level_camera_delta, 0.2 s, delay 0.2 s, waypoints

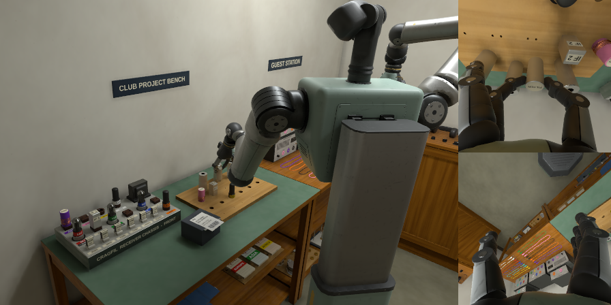R 655 344 1365, 0 100 0, -99 0 -14, 126, tips 0 -75 145, 23 74 147, 0 74 147, -23 74 147. L -19 719 1513, -26 94 23, -66 0 -76, 25, tips 0 23 144, 23 -87 141, 0 -20 146, -23 -85 142. Base. Camera 845, 1 38 92, 100 -4 0

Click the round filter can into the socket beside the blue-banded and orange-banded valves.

R499500500500500500500 L408478524500500500484t500463478i500503501m500552461r500506503 B500500500
